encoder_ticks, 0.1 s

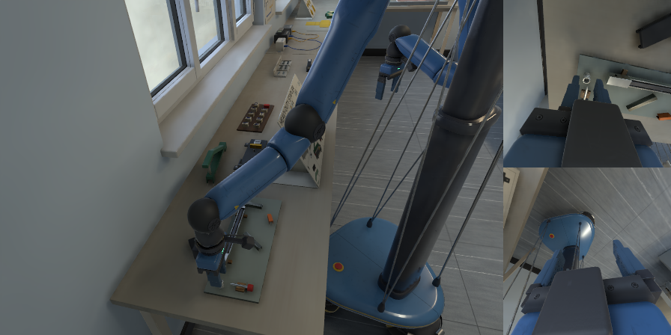R joints 8 -26 137 0 -111 -8, 260 -240 935, 0 0 -100, 0 -100 0, 94. L joints 93 28 50 0 -78 -52, 50 724 797, -1 0 -100, 66 -75 -1, 30. Torso joints 758. Base. Camera -397 892 1501, 66 -44 -61, -59 -81 -6
2135,1747,3609,2048,788,1961,94,3108,2372,2615,2043,1159,1461,30,758,0,0,2048

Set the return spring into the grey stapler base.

2135,1748,3608,2048,788,1961,94,3109,2375,2602,2043,1169,1460,30,758,0,0,2048
